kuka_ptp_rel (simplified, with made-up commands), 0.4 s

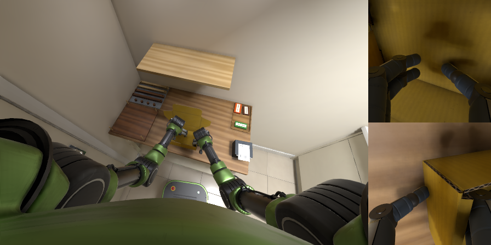R joints -27 3 76 -20 -87 -53, 444 -43 24, 12 31 -94, 8 94 33, 3, tips 0 -8 142, 12 13 145, -12 12 145. L joints -16 8 70 -19 -74 -75, 510 78 32, 8 -40 -91, 16 91 -38, 29, tips 0 26 147, 12 -20 146, -12 -21 147. Torso joints 843. Base. Head 8 61. Camera 96 8 981, 48 7 -88, 14 -99 0

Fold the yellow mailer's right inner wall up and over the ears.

R: PTP_REL {A1 -0.06, A2 -0.29, A3 0.40, A4 -0.01, A5 -0.03, A6 0.06}
R: GRIP(0.0)
R: SET_index({index_x 0.0, index_y -1.0, index_z 0.1})
R: SET_middle({middle_x 0.0, middle_y -0.9, middle_z -0.8})
L: PTP_REL {A1 -0.35, A2 -3.55, A3 14.50, A4 0.55, A5 -10.42, A6 -3.14}
L: GRIP(36.4)
L: SET_thumb({thumb_x 0.0, thumb_y -13.7, thumb_z -2.5})
